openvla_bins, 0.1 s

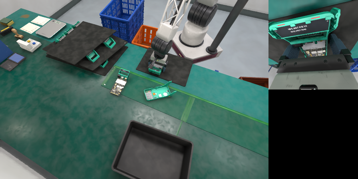R 160 -161 935, 1 51 86, -91 -36 22, 94. Camera 740, -1 -51 -86

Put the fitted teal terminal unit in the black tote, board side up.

128 128 128 128 128 128 146
